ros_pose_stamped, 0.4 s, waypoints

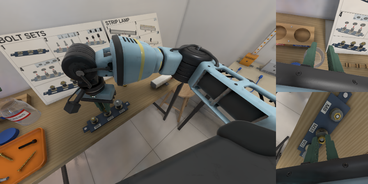R 464 31 852, 0 0 -100, 44 90 0, 16. L 559 338 975, 74 13 -66, 17 -99 0, 25. Base. Head -20 48. Camera 226 -27 1179, 63 -23 -74, -34 -94 0
right_pose: {position: {x: 0.4640, y: 0.0313, z: 0.8519}, orientation: {x: 0.223, y: 0.975, z: -0.001, w: 0.002}}
right_gripper: {position: 0.0165}
left_pose: {position: {x: 0.5593, y: 0.3379, z: 0.9750}, orientation: {x: -0.908, y: -0.079, z: -0.409, w: 0.033}}
left_gripper: {position: 0.0250}
base: {forward: 0.0000, left: 0.0000, turn_left: 0.000}
head: {pan: -0.349, tilt: 0.839}

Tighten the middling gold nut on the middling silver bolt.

right_pose: {position: {x: 0.4631, y: 0.0316, z: 0.8519}, orientation: {x: 0.640, y: 0.768, z: 0.002, w: 0.000}}
right_gripper: {position: 0.0126}
left_pose: {position: {x: 0.5595, y: 0.3380, z: 0.9750}, orientation: {x: -0.908, y: -0.079, z: -0.409, w: 0.033}}
base: {forward: 0.0001, left: 0.0000, turn_left: 0.000}
